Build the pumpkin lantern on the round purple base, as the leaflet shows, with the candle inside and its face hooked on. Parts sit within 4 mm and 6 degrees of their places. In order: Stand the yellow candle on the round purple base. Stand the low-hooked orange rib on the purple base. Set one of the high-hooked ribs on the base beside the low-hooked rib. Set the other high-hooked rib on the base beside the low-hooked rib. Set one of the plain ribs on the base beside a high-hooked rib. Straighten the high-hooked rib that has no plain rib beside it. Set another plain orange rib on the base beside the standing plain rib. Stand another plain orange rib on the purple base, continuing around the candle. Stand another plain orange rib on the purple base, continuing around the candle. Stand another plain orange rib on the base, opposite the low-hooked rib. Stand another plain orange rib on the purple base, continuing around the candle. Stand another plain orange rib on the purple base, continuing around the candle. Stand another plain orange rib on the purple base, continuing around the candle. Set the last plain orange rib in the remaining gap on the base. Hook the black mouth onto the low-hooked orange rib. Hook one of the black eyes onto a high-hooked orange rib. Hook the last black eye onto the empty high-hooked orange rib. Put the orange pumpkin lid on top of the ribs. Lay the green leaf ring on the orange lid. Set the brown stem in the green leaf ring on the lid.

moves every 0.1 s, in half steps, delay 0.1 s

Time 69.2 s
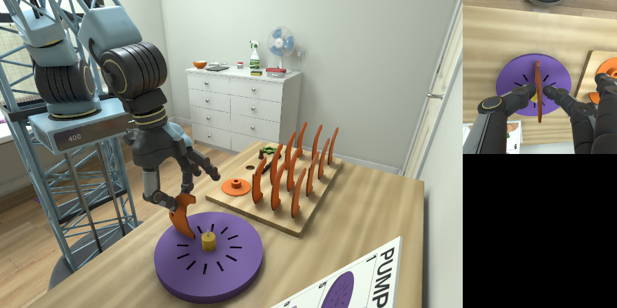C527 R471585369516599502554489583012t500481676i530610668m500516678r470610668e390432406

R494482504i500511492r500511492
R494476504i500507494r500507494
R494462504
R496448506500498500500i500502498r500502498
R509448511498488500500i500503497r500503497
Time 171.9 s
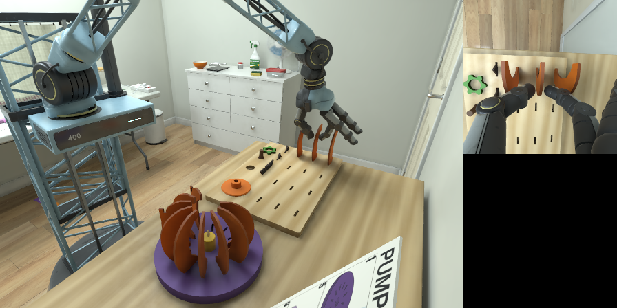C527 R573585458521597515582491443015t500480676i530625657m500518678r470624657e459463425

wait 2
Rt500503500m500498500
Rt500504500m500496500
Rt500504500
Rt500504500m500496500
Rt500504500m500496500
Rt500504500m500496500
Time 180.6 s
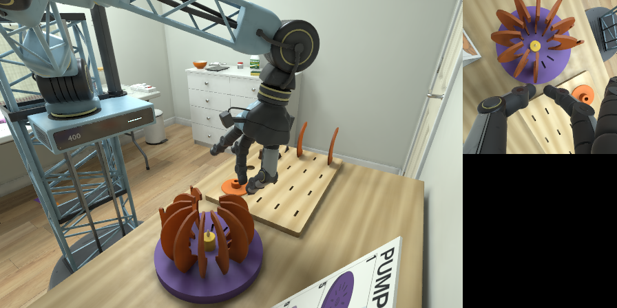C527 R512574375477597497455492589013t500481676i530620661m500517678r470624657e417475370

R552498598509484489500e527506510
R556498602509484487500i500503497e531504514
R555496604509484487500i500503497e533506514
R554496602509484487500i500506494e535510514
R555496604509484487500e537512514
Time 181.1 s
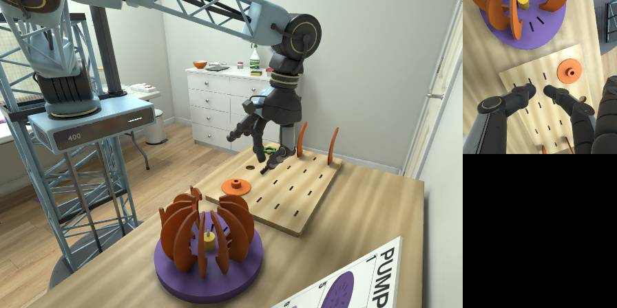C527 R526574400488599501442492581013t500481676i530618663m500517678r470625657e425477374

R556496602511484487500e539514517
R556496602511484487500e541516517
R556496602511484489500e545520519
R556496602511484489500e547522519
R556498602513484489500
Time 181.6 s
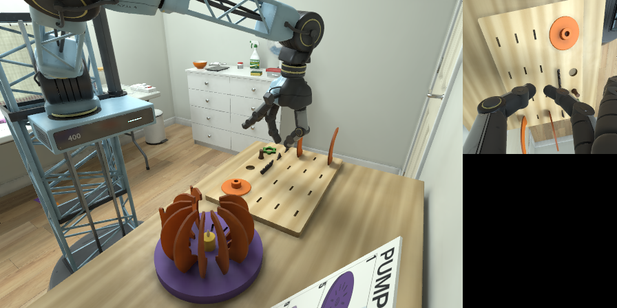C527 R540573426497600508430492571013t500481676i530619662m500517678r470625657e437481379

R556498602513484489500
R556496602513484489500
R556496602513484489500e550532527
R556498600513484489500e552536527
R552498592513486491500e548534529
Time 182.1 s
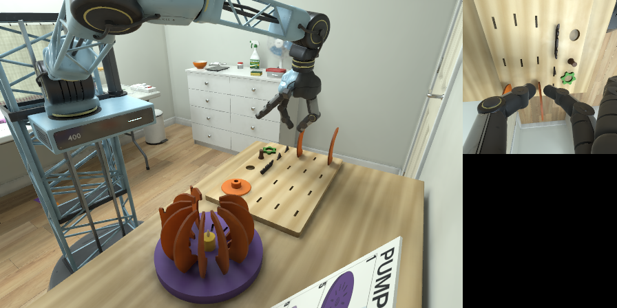C527 R555572452504598519420491560013t500481676i530619662m500517678r470625657e451488387

R545498581511488491500e542528527
R530506556509492493500
R516514531
R505516512502498498500
hold
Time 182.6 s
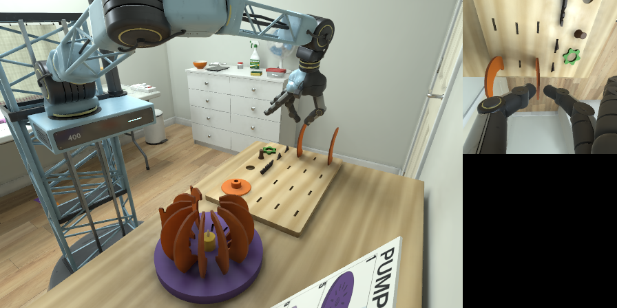C527 R562574465506597525416492554013t500481676i530619662m500517678r470625657e458493391

hold
hold
hold
R500510500t500499500m500501500
R502522500
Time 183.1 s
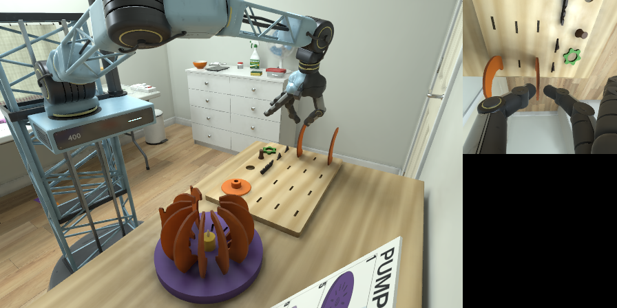C527 R562575465506597525416492554013t500481676i530619662m500517678r470625657e458493391

R502540500
R500548500
R498544498
R500530498
R500516500500500500500
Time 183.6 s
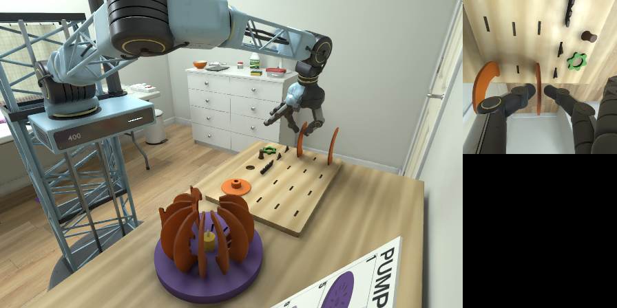C527 R562585465506597525416492554015t500480676i530619662m500518678r470625657e460497390

R500506500
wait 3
Rt500502500m500497500
Rt500505500m500494500
hold
Rt500505500m500494500
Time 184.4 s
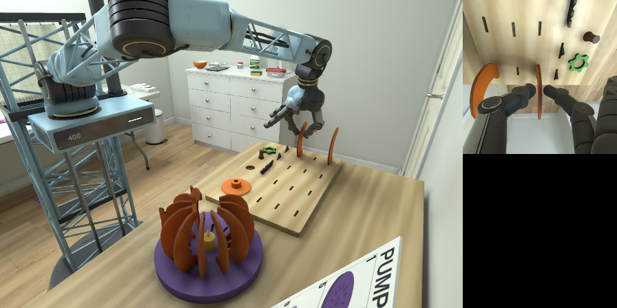C527 R562585465506597525416492554009t500482676i530619662m500514679r470625657e460498391

Rt500505500m500494500
Rt500505500
Rt500503498m500494497r500499501
Rt500508496i500502498m500485493r500494505
Rt500513493i500498501m500478488r500493506
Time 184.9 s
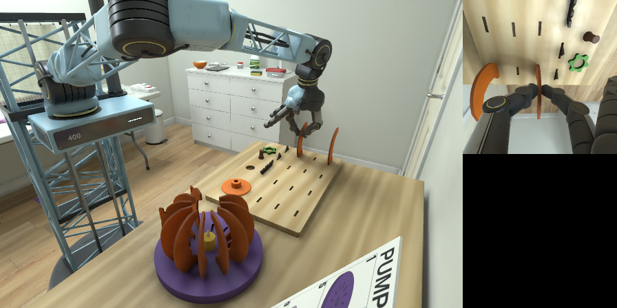C527 R562585465506597525416492554000t500486676i530618662m500510678r470623658e460498391

Rt500514493i500495504m500477488r500492506
R500498500t500515493i500495504m500477488r500492506
R500488500i500497502r500492506e500504498
R498476500t500514494i500498502r500492505e496496498
R496464496500504500500i500498501r500492505
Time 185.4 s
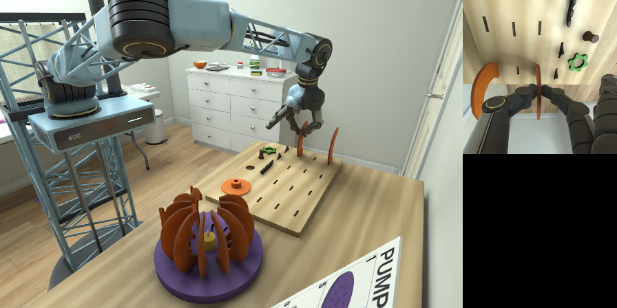C527 R562583465506597525416491554000t500487675i530610669m500509678r470611668e459498390

R493458490500510500500i500498501r500492505
R482468473500526500500r500492505
R467482456500542500500r500492505
R456494443500558500500
R450496435500566500500e426432473
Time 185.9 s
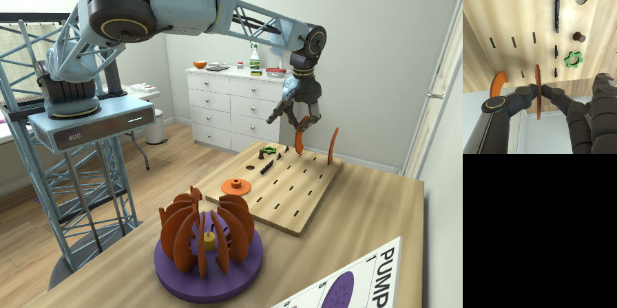C527 R556577457513597522434492575000t500487675i530603673m500509678r470599675e449486386

R448498433500570500500e425430481
R448498431502570500500
R448496433500570502500
R448496433500570502500
R450498433500570500500
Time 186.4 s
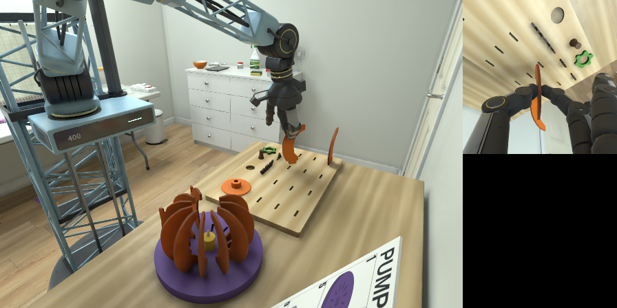C527 R544577440523597511490492599000t500487675i530603673m500509678r470598675e431466386

R450498431500570500500e448428531
R450498433500570502500e455434537
R450498433500570502500e461436544
R450498433500570502500e467440550
R450496433500570500500e471446550
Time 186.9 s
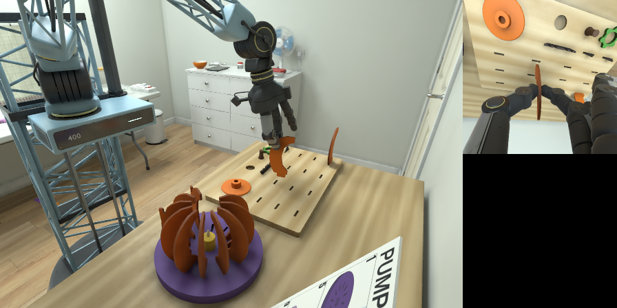C527 R531576422525597496549491586000t500487675i530603673m500509678r470598675e420449396

R452498433498570500500e477454549
R452498433498570502500
R452498433498570502500
R452498431500570502500
R452498431500570502500
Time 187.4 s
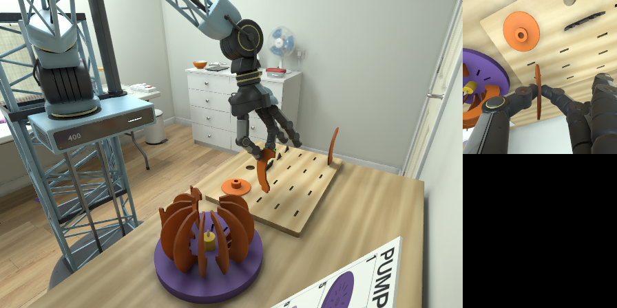C527 R519576404518597482591491542000t500487675i530603673m500509678r470598675e415439407

R452498431500570502500
R454498433498570500500e497490516
R452498433498570500500
R453498429498570502500
R454498431500570502500
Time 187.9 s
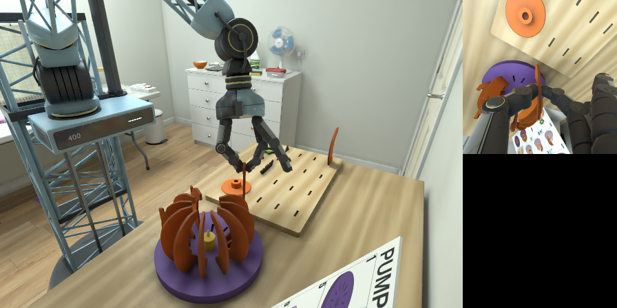C527 R506576387504597475598491481000t500487675i530603674m500509678r470598676e414437411

R462500439500560502500
R467506452500550500500
R478516469498532500500
R489522485498514500500
R496516496500504502500
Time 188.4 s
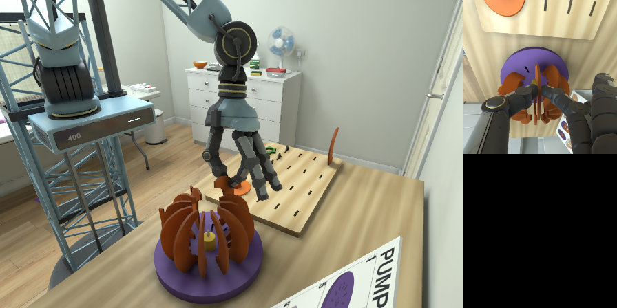C527 R499578376494597475584491446000t500487675i530603674m500509678r470598675e415438410

hold
R500500500
hold
hold
R500502500
R502506498498498498500
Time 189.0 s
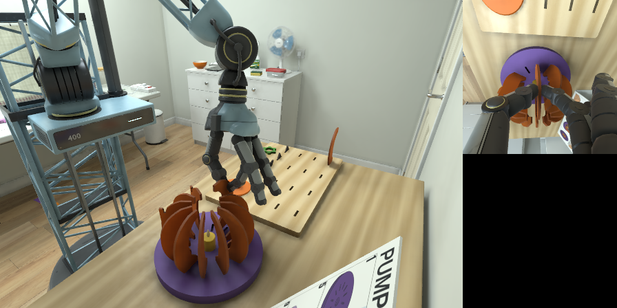C527 R499579376493597475584492446000t500487675i530603674m500509678r470598675e416439409

R502510498e499504492
R500510498
R498510498
R500508500
R500510502
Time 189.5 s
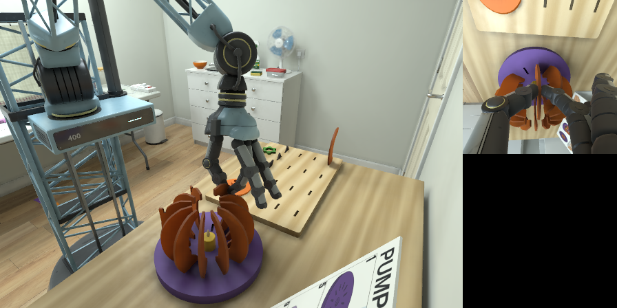C527 R499582375494597475584491447000t500487675i530603674m500509678r470598675e417440408

R500510500
R500510500
R500510500
R500510500
R500510500
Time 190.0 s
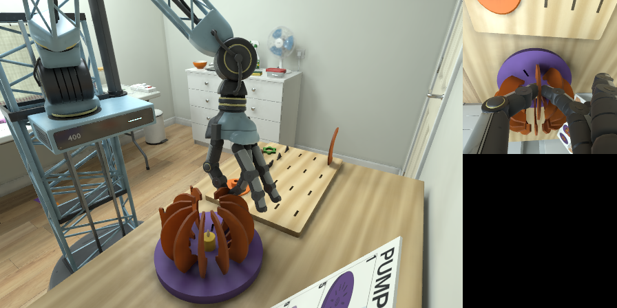C527 R499584375494597474584491447000t500487675i530603674m500509678r470598675e418441407

R500510500
R500500500
hold
hold
hold
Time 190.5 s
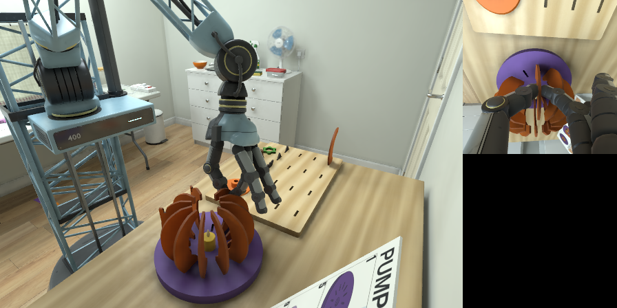C527 R499584375494597474584491447000t500487675i530603674m500509678r470598675e418441407

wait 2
Rt500511496i500504498m500482492
Rt500504499i500502499m500494498
Rt500499500i500499500m500501500
Ri500498501
Rm500500499
Rt500499499i500497502m500500499
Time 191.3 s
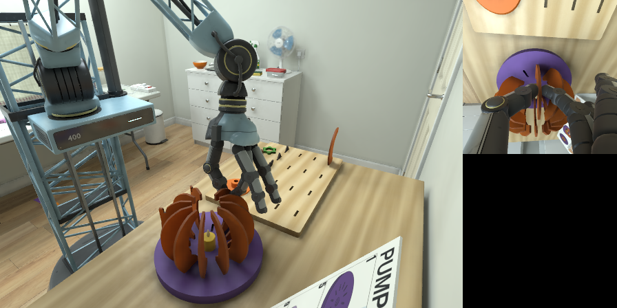C527 R499584375494597474584491447003t500485676i530603673m500511678r470598675e418441407

Rt500497500i500501500m500503500r500503498
Rt500495500i500502499m500505500
Rt500495500i500504498
Rt500498500i500509494r500513492
R500498500i500515489r500516490
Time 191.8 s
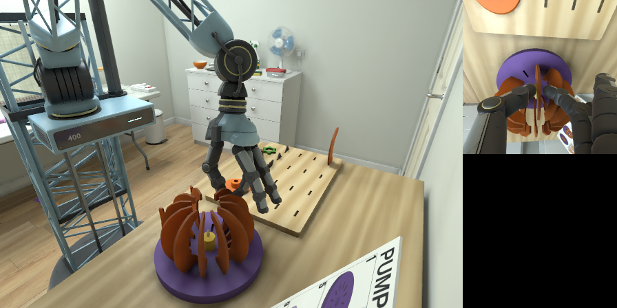C527 R499585375494597474584491447012t500481675i530605672m500516678r470603672e418441407

R500494502i500512491r500516489
R502488504i500508494r500513490
R504482506i500513489r500509493
R504478506i500512490r500506495
R504468506
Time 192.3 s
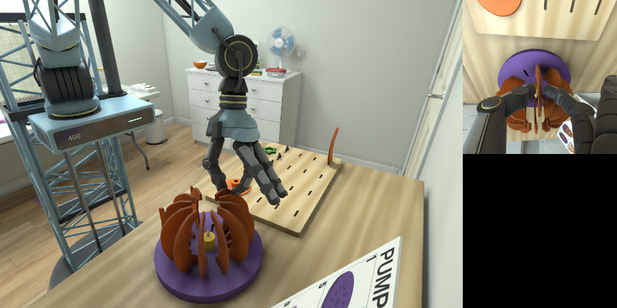C527 R500581377495597474584491447012t500481675i530619662m500516678r470624658e417439409

R507458509502500498500i500505496
R521464519504500498500i500505496r500503497
R538478535506500496500
R563492552508500497500i500502498
R578494565510500495500r500505496e535522492
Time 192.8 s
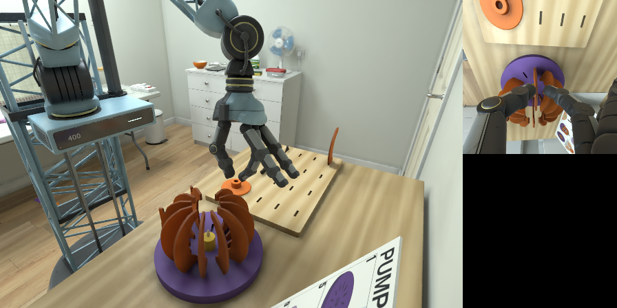C527 R507574383497598478584491446012t500481675i530623658m500516678r470621660e417438411

R585498574512500493500i500502498e539526488
R587498576513500491500r500502498e541526491
R587496578513500491500i500503497e544528495
R589496578513500491500
R589498576513500491500
